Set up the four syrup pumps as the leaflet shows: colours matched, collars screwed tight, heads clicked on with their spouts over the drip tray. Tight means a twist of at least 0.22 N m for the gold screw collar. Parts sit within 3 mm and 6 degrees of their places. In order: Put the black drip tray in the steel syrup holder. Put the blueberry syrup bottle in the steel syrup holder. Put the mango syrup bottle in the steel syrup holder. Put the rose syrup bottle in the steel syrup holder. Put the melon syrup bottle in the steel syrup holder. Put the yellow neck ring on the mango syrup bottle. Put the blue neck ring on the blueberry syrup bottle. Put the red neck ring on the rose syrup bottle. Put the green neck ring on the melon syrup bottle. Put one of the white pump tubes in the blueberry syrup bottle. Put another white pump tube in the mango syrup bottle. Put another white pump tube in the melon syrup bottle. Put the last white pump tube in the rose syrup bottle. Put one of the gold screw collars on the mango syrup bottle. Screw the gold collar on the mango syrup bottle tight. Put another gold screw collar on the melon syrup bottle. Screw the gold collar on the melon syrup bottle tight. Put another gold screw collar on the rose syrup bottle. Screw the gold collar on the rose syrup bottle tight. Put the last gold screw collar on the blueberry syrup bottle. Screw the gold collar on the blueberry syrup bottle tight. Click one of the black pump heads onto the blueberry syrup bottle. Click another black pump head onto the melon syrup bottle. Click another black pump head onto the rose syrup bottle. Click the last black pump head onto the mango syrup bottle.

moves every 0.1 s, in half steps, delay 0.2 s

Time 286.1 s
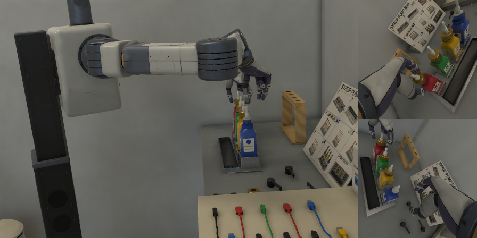C515 R559579591500600500576500565049t515515624i524579625m506579625r490540566l479539559e521531494 L556599675500600501412500547047t515484624i523421625m506423625r490460562l478460556e457545710

L500500500500418500500
L502500499500410500500r500500502l500500501
L502500499500400500500
L502500499500394500500e558506450
L502502499501394502500l501501501
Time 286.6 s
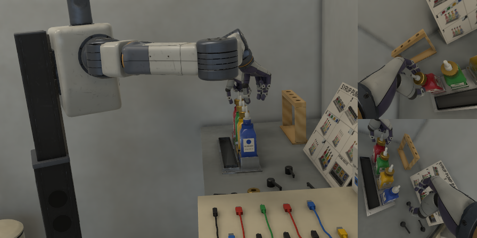C515 R559579591500600500576500564049t515515624i524579625m506579625r490540566l479539559e521531494 L556599675501600500403501475046t515484624i523422625m506423625r490460565l478460558e459544709

L502500499501396502500
L500502500501394502500e569508417
L500500500501394502500
L499500498499394503500
L498502497499400503500
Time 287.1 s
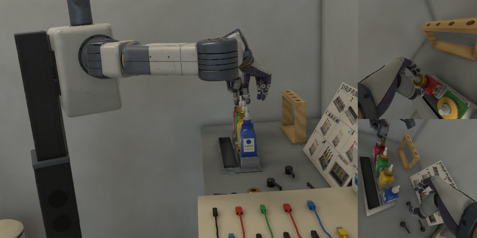C515 R559579591500600500576500564049t515515624i524579625m506579625r490540566l479539559e521531494 L557599675501600500463501407046t515484624i523422625m506423625r490460566l479461560e474547693

L498502497500408504500
L497502499499430503500
L497500499501466502500
hold
L498500501500500500500
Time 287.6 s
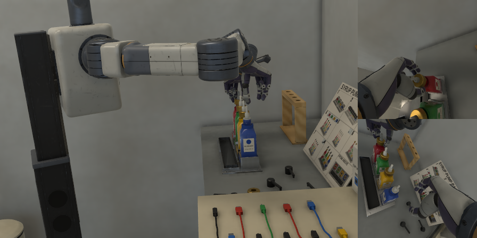C515 R559579591500600500576500564049t515515624i524579625m506579625r490540566l479539559e521531494 L556599674500600500544500410046t515484624i523422625m506423625r490460566l479461560e487547669

hold
L501502497500502500500t500488500i500512500m500512500
L501500497500506500500
L500500500500526500500t500496500i500505500m500504500e488500533
L499500503500560500500t500495499i500498499m500498499r500500499l500500499
